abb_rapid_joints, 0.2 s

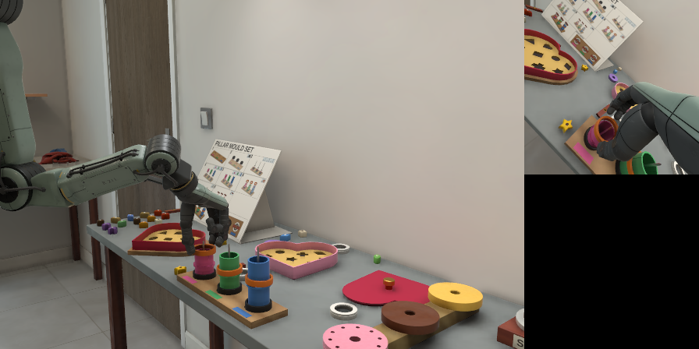R joints 60 0 108 31 -87 -53, 393 -310 897, 1 1 -100, 100 -5 1, 60, tips 20 16 149, 31 95 150, 8 95 150, -13 49 79. Torso joints 745. Base. Camera -401 -1114 1262, 77 61 -17, 62 -79 -1
MoveAbsJ [60.2,0.3,108.3,31.5,-86.9,-53.0], vmax, fine, tool0;
g_MoveTo 59.6;
Set_thumb [19.6,16.3,148.9];
Set_index [31.2,94.9,149.8];
Set_middle [8.1,95.1,150.1];
Set_ring [-13.4,48.8,79.4];
Set_torso [744.8];
Set_base [0.0,0.0,0.0];

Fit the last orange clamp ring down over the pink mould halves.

MoveAbsJ [61.6,0.3,108.7,34.0,-87.5,-53.3], vmax, fine, tool0;
g_MoveTo 59.5;
Set_thumb [19.8,16.6,148.9];
Set_index [31.2,94.8,149.8];
Set_middle [8.0,95.2,150.0];
Set_ring [-13.3,48.8,79.5];
